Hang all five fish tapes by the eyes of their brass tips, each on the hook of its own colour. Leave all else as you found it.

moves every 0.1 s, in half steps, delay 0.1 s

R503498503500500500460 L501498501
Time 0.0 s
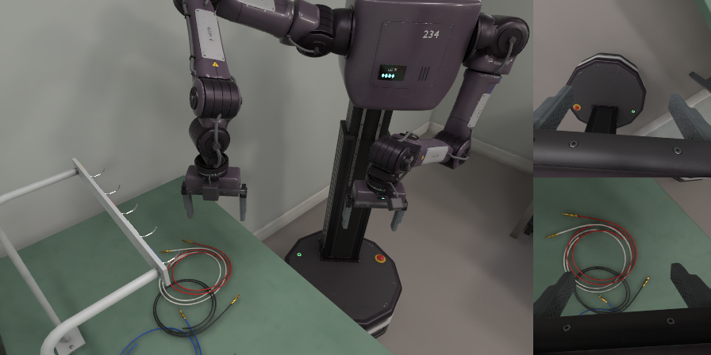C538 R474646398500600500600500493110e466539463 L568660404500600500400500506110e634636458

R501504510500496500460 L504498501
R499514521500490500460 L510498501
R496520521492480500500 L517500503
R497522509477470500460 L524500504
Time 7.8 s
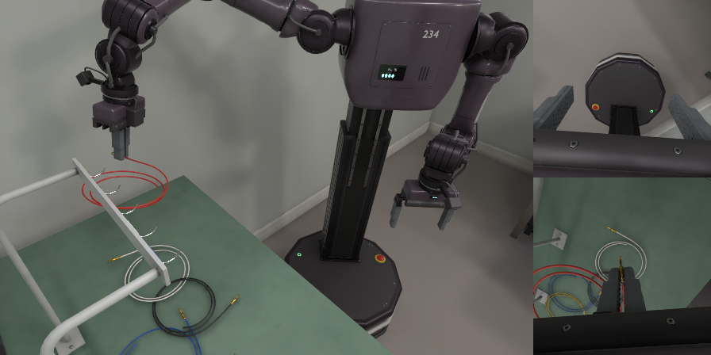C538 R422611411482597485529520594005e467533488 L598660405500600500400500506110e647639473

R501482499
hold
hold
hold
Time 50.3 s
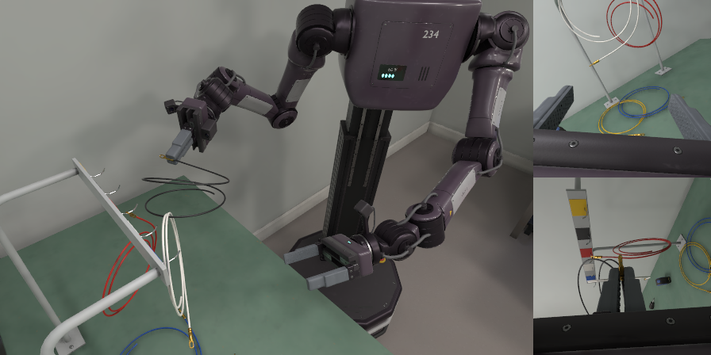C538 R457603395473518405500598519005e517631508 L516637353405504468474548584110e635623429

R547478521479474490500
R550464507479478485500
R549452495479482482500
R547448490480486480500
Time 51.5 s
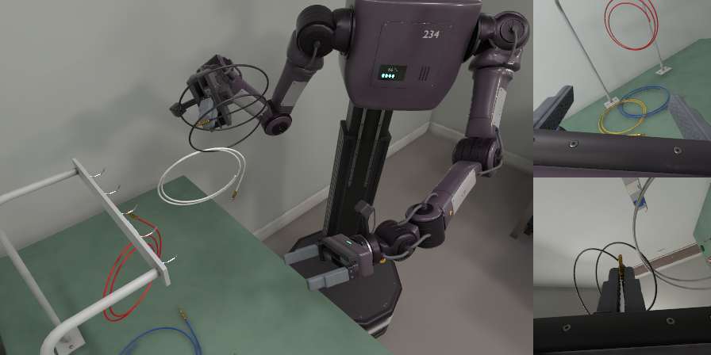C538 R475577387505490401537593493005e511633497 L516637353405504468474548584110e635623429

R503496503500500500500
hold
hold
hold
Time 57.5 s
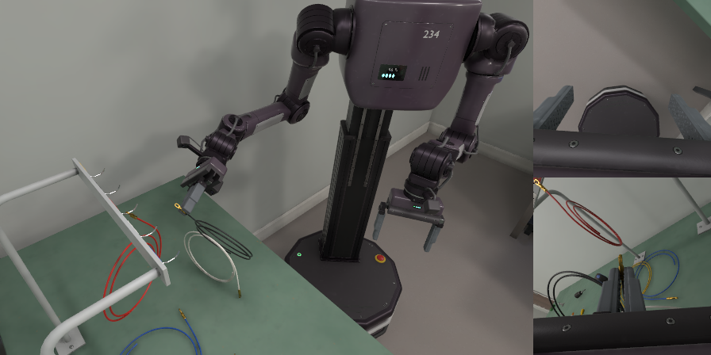C538 R457632389467516407427558536005e525631513 L588661395492599486402495520110e645639469

R470458502526510559500e477496500 L557494553523478489500
R472452503530510555500e470494499 L541494541518484493500e497500517
R473446504533508552500e459490499 L528496528513490496500
R473438507536506549500 L514496514506496497500
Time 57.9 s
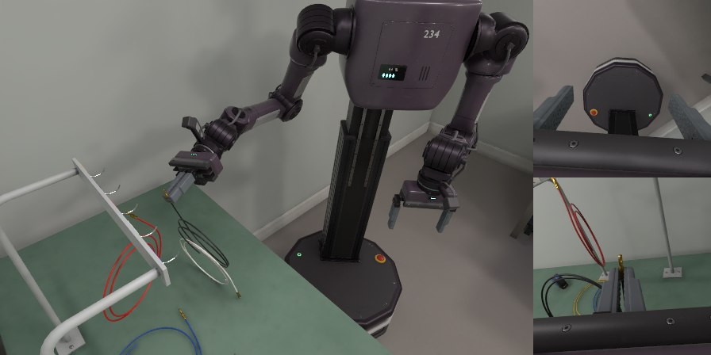C538 R450622389454520414414514549005e518629514 L598660404499600499400499507110e646639474

R475432509538506546500
R479426510543506542500
R482422510543504537500e416472479 L501500501
R486428509540502531500e421474466
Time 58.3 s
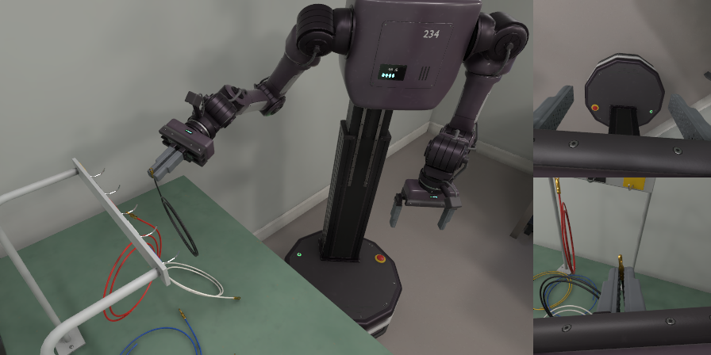C538 R444607391443529423418470549005e502623512 L598660405500600500400500507110e647639474

R486436509535502524500e428476454
R489448509528502517500e443480449
R493462507520500511500e459488454
R499480504511500506500
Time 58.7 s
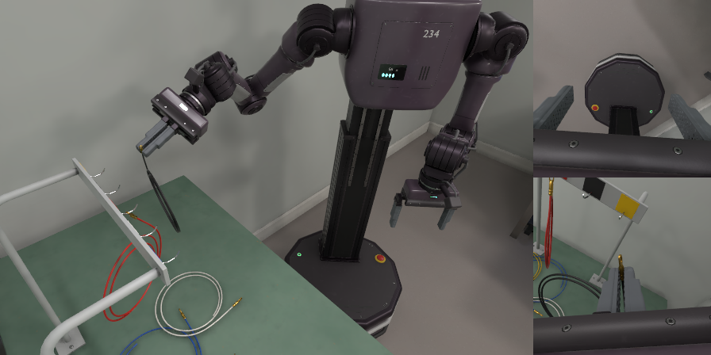C538 R441595392438536431425449541005e490619503 L598660405500600500400500507110e647639474

hold
R503498503
hold
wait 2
R510492499493504493500
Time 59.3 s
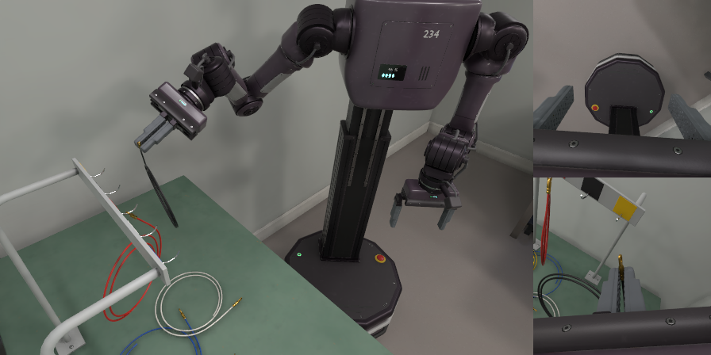C538 R441595392437538432425447540005e488619501 L598660405500600500400500507110e647639474

R517486494483508483500
R523484491470516468500
R523486494460524455500e538542436
R523488494454528449500e552546430
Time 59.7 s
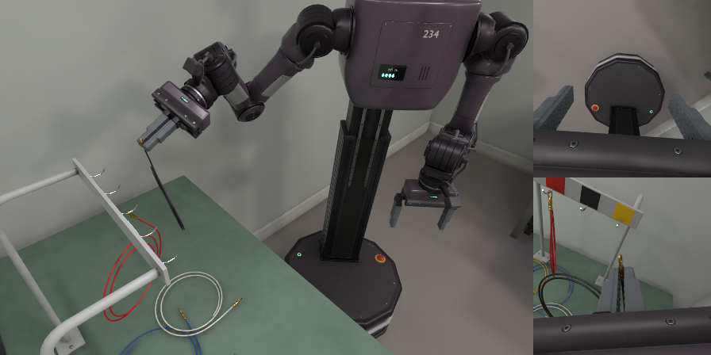C538 R445592391438537431422470554005e493625491 L598660405500600500400500507110e647639474

R521490493453528448500e556540435
R518490493452530447500e556532443
R517492494452530447500
R514492494452528447500
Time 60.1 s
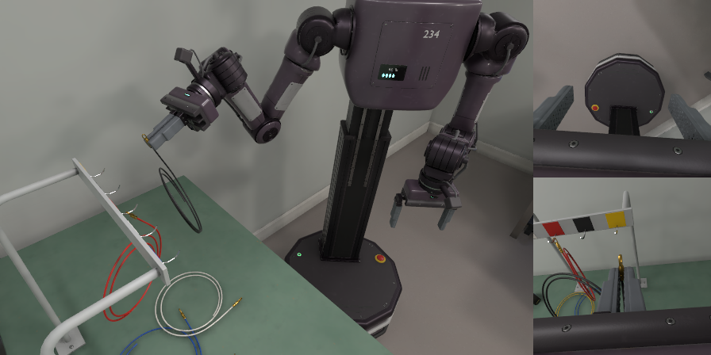C538 R449591388438537431435524572005e506633478 L598660405500600500400500507110e647639474

R511492494452528447500
R510494493452530447500
R508494491452530449500
R507496493452530449500
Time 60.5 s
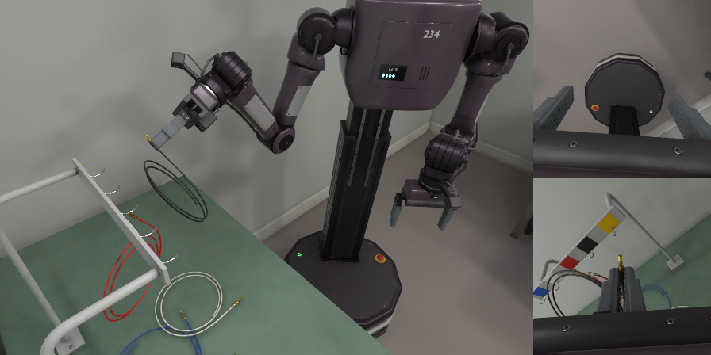C538 R451590386438538431471570565005e511635476 L598660405500600500400500507110e647639474

R507496493450528448500
R506494491446528452500
R503492489443530455500
R501492490442528459500e435470560
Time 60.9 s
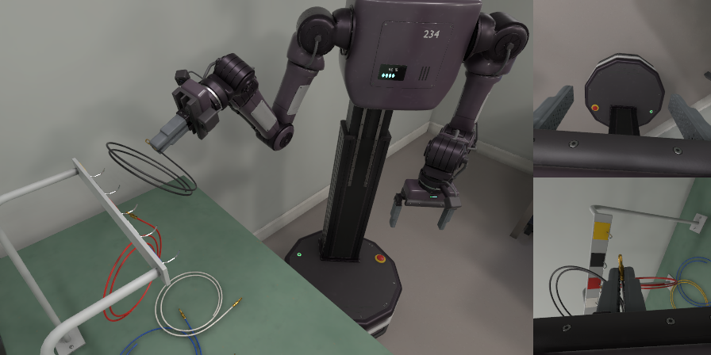C538 R452590383436534431514593533005e506633484 L598660405500600500400500507110e647639474

R500494489439528459500e441468543
R500494489439528459500e451470521
R499494490439526459500e467480499
R499494490438524461500
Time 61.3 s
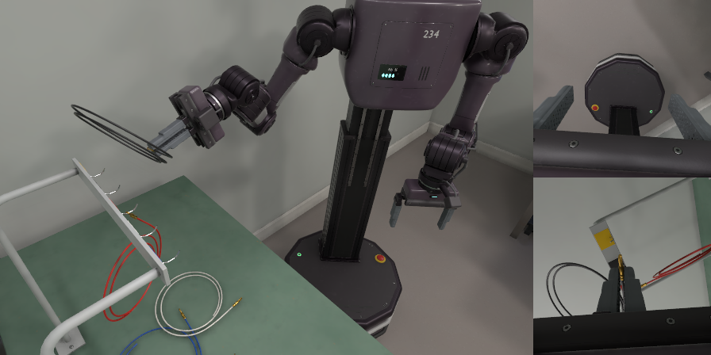C538 R451589380431523432546587483005e496627490 L598660405500600500400500507110e647639474

R496492490436524462500
R496492490436522462500
R496494490433520462500
R497494489432520464500
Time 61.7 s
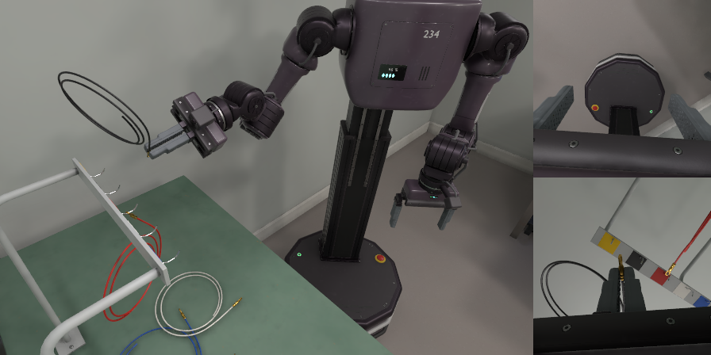C538 R450588377424512436560551439005e503632481 L598660405500600500400500507110e647639474

R497496489433518465500
R496496490433516465500
R496494490432516466500
R496494490432518466500
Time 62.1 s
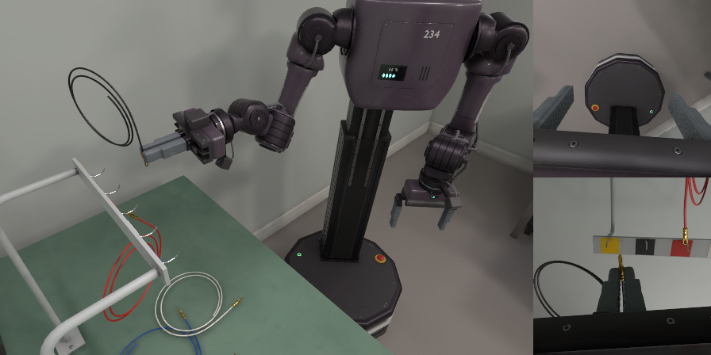C538 R448587375418502443557496418005e516636470 L598660405500600500400500507110e647639474

R496496490431518468500
R497496489431518471500
R497496492431518471500e541490445
R496496493429518472500
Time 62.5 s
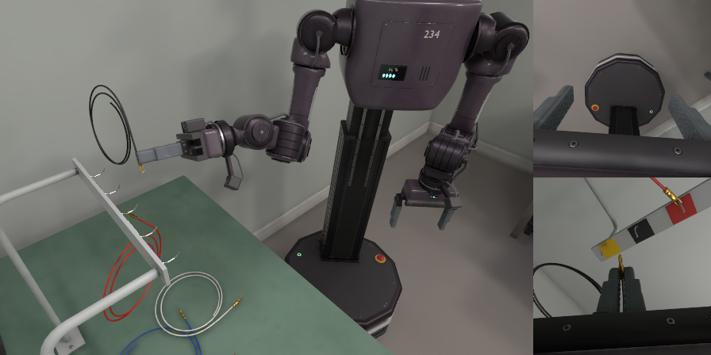C538 R447587372410495456538442428005e527635458 L598660405500600500400500507110e647639474

R496498493431518474500
R499498493429520475500
R499498493429522478500
R500498494429524481500
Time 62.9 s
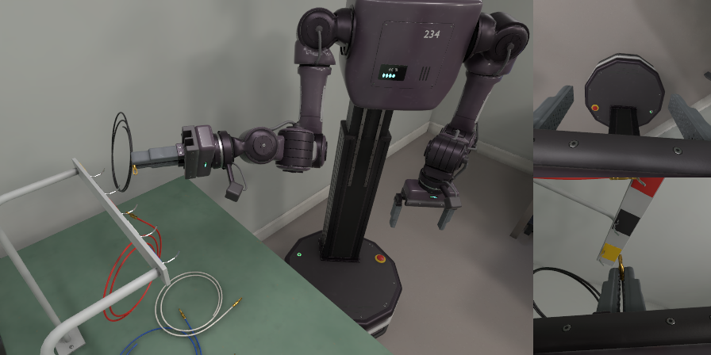C538 R446587370404494473515407467005e537629444 L598660405500600500400500507110e647639474

R500500497432524483500
R500500497441522486500
R500502497449520489500
R500506497465516493500
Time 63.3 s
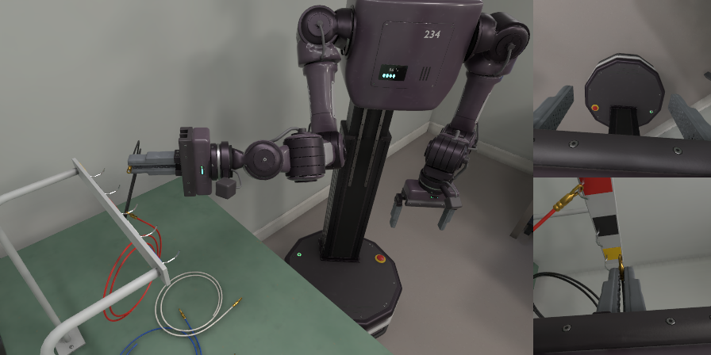C538 R445587368400497493502401514005e543620432 L598660405500600500400500507110e647639474

R497510494480510494500
R494512494491506497500
R491512494
R494508497
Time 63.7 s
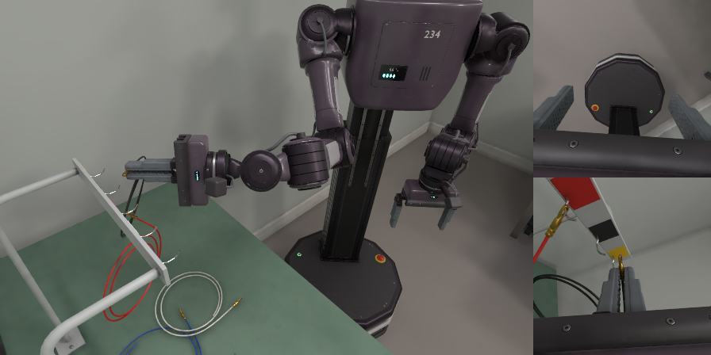C538 R444590366400500501500404527005e543617428 L598660405500600500400500507110e647639474

hold
R503498503
hold
hold
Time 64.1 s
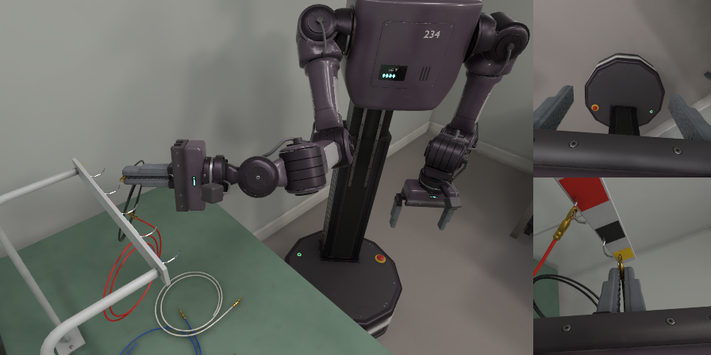C538 R443591366400500500500404527005e543617428 L598660405500600500400500507110e647639474

hold
R499502501
R496506499
R496506496
R497506497499500501500
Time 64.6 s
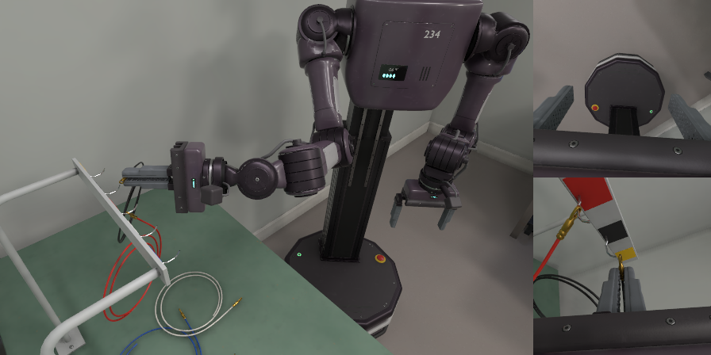C538 R443592365400500500500404527005e543617428 L598660405500600500400500507110e647639474

R496508499494500506500
R496508499490500510500
R497506497489500511500
R499504499490498510500e487506504
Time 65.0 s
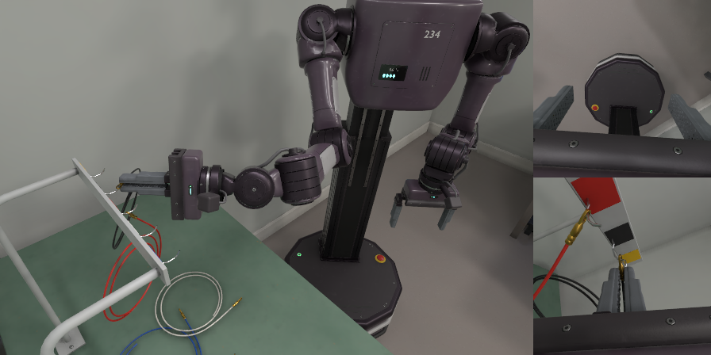C538 R441594364400495501505405532005e542617429 L598660405500600500400500507110e647639474

R501500501496498507500
hold
R501496501499500501500
hold
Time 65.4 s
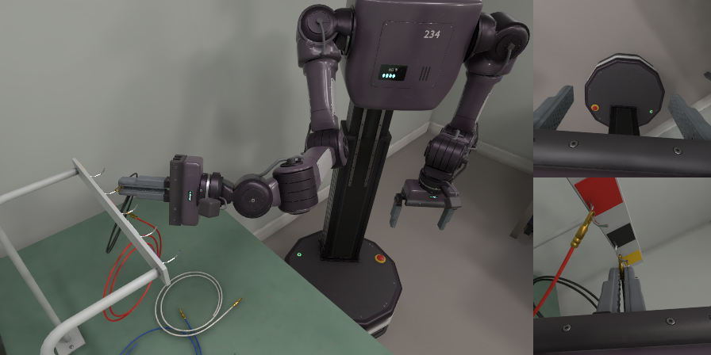C538 R441595364400491500509407535005e540619430 L598660405500600500400500507110e647639474

hold
R501496504500500500517
hold
R503498503
hold
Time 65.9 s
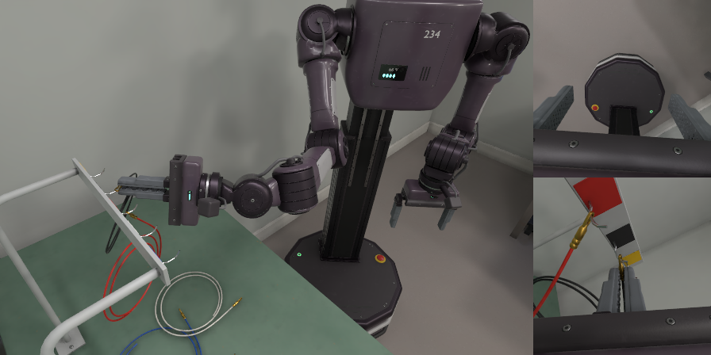C538 R441595364400491500509407535005e540619430 L598660405500600500400500507110e647639474

hold
hold
R506498503
R521498504
